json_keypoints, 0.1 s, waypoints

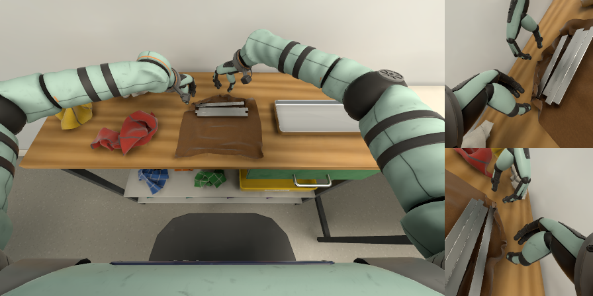R 619 -6 897, 1 2 -100, 45 89 2, 27, tips 12 19 104, 18 60 105, 3 59 105. L 564 114 904, 3 -1 -100, -93 36 -3, 24, tips 12 -21 104, 18 -57 106, 3 -57 105. Base. Head 0 55. Camera 128 1 1353, 47 0 -88, 0 -100 0
{"right": {"points": [617.8, -8.7, 1017.4, 608.2, -27.1, 896.8, 629.7, 15.1, 898.0], "thumb": [12.3, 19.5, 104.1], "index": [18.0, 59.6, 105.2], "middle": [3.3, 59.4, 105.0]}, "left": {"points": [560.3, 115.6, 1023.5, 543.3, 122.2, 902.9, 584.0, 106.4, 904.2], "thumb": [12.2, -21.1, 104.5], "index": [17.7, -57.4, 105.6], "middle": [3.0, -57.5, 105.2]}, "base": [0.0, 0.0, 0.000], "head": [-0.002, 0.960]}

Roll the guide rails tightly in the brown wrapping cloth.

{"right": {"points": [612.8, -20.2, 1018.7, 599.7, -35.9, 898.1, 626.9, 2.8, 899.4], "thumb": [12.4, 19.2, 104.1], "index": [18.0, 59.7, 105.1], "middle": [3.3, 59.5, 105.0]}, "left": {"points": [562.1, 109.6, 1021.9, 544.2, 116.6, 901.4, 585.4, 100.5, 902.5], "thumb": [12.3, -20.7, 104.5], "index": [17.7, -56.5, 105.6], "middle": [3.0, -57.6, 105.2]}, "base": [0.0, 1.0, 0.000], "head": [-0.004, 0.960]}
